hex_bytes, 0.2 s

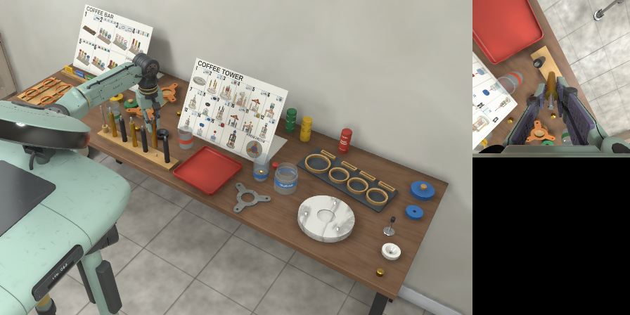R -286 1079 1399, 0 100 0, -89 0 -45, 18. Base. Camera 1253, 1 66 75, 100 -2 0

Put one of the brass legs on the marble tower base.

99786D71C8007FF82DE65800800800
